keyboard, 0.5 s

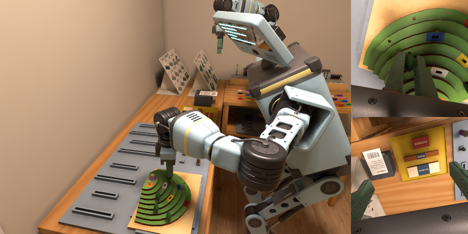R 230 240 1247, 0 100 0, -23 0 -97, 110. L -31 546 641, 0 100 0, -6 0 -100, 15. Base. Camera 635, -1 46 89, 100 2 0

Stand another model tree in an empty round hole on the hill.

L> f12 x4
